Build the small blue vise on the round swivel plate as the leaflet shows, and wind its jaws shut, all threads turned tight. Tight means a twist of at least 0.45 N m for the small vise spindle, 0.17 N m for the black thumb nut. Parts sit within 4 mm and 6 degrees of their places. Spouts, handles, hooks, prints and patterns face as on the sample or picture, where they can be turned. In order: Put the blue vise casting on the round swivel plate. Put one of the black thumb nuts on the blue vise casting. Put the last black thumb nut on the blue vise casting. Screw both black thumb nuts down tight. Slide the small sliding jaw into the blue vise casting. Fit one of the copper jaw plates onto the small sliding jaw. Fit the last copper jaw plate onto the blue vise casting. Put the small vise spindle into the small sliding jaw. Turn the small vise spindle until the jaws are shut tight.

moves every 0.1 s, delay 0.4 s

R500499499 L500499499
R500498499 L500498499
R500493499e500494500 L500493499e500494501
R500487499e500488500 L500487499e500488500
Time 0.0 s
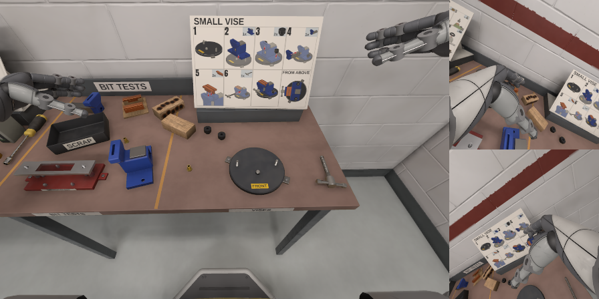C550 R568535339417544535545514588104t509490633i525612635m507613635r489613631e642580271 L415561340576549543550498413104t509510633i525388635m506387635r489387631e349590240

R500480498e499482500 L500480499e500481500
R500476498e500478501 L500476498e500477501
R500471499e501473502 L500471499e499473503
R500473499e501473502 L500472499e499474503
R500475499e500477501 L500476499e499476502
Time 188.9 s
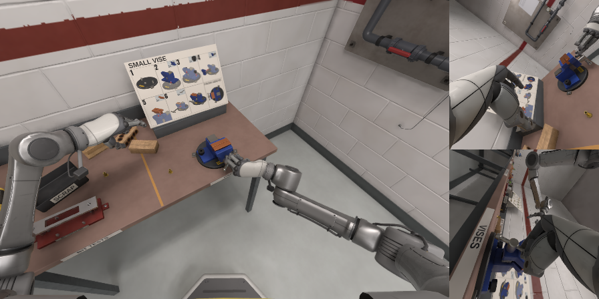C550 R502645359441517579422465449000t522548587i518553635m507547580r489544572e608626269 L423610356512583554433547443055t511498634i517400635m506453580r489457571e380627249

R529470481i499504502
R522477485i499505502
R515484490
R507492495i500502501
Ri500502501
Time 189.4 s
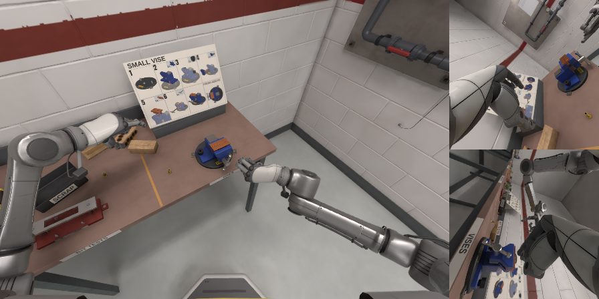C550 R514634348441518579421465449000t522546587i520544632m507547580r489544572e623618259 L422610356512583554433547443055t511498634i517400635m506453580r489457571e379627249

Ri500502501
Ri499503501
hold
hold
hold
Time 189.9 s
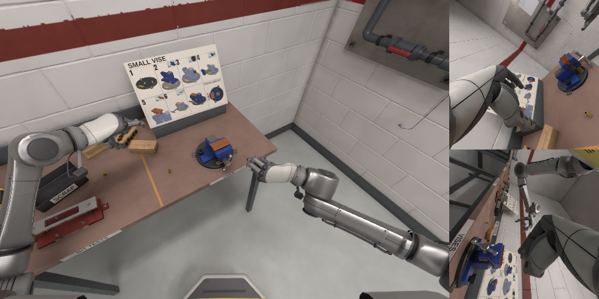C550 R519629345441518579421465449000t522547587i519549634m507547580r489544572e627614256 L422610356512583554433547443055t511498634i517400635m506453580r489457571e379627249

hold
hold
hold
hold
hold
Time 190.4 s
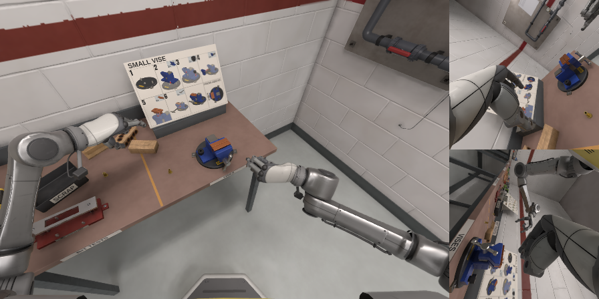C550 R519629345441518579421465449000t522548587i519552635m507547580r489544572e627615256 L422610356512583554433547443055t511498634i517400635m506453580r489457571e379627249

hold
hold
hold
hold
hold
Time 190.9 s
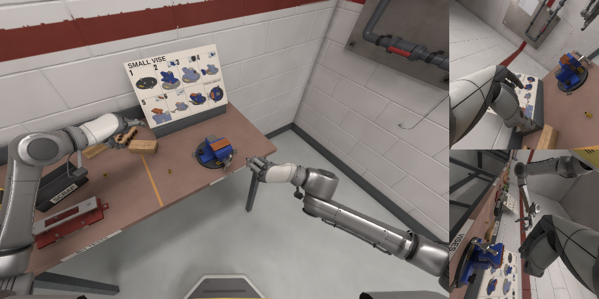C550 R519629345441518579421465449000t522548587i519552635m507547580r489544572e627615256 L422610356512583554433547443055t511498634i517400635m506453580r489457571e379627249

done
